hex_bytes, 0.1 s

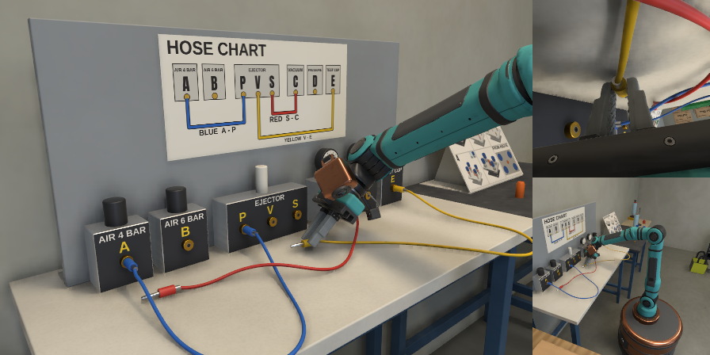R 88 325 841, -64 71 -30, 43 0 -90, 14. Camera 350, -1 22 98, 100 2 0

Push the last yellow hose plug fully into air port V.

7998147B58E580C8EEFFF
